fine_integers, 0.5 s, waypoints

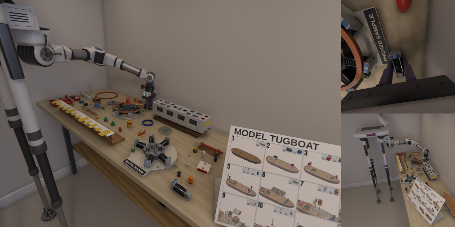R 812 -157 22, -2 -1 -100, 99 11 -2, 27. Base. Camera -35 -945 501, 75 52 -41, 60 -80 8
81172,-15685,2171,-20843,-23385,265,2723,0,0,0

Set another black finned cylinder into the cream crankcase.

81295,-15520,4818,-20911,-23465,142,1750,2,-15,0
